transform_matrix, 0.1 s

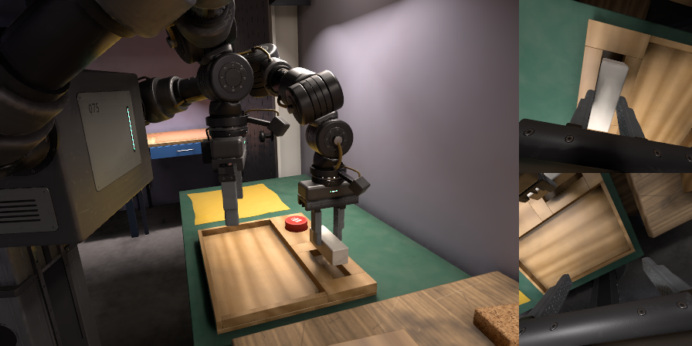R 371 -111 197, 0 0 -100, 0 -100 0, 110. L 548 -30 83, -1 0 -100, -97 -26 1, 35. Base. Camera 426 -625 393, -2 96 -27, 100 0 -6
right matrix: 1.000 0.000 -0.001 0.371 0.000 -1.000 0.000 -0.111 -0.001 0.000 -1.000 0.197; gripper: 0.110
left matrix: 0.260 -0.966 -0.009 0.548 -0.966 -0.260 0.002 -0.030 -0.005 0.008 -1.000 0.083; gripper: 0.035
base: 0.000 0.000 0.000

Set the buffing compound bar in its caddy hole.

right matrix: 1.000 0.000 0.000 0.371 0.000 -1.000 0.000 -0.110 0.000 0.000 -1.000 0.197
left matrix: 0.272 -0.962 -0.001 0.547 -0.962 -0.272 0.000 -0.038 0.000 0.001 -1.000 0.077; gripper: 0.025
